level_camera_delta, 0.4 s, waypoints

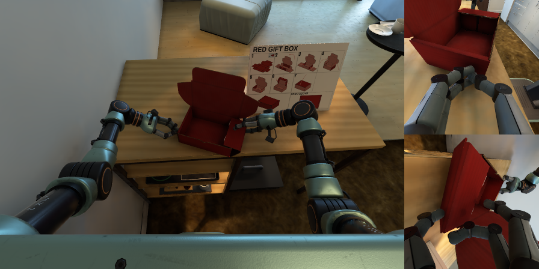R 154 616 428, -78 60 18, -63 -75 -19, 44, tips 0 -57 138, 12 30 146, -12 -22 98. L -117 667 442, 86 51 -3, -3 0 -100, 0, tips 0 2 143, 12 -3 145, -12 -2 145. Base. Head 0 57. Camera 1532, 0 84 54, 100 0 0

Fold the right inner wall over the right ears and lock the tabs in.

R500500500500500500499t500501499i500500500m500500500 L500500500500500500527t500526503i500479502m500481501 B500500500
